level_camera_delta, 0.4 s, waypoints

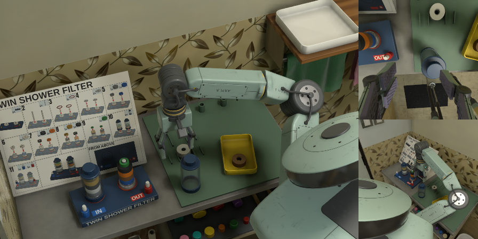R -52 1256 1132, 0 100 0, 96 0 28, 72. Base. Camera 1443, -2 71 70, 100 3 0

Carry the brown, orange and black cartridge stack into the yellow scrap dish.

R346524500500528499485 B500500500
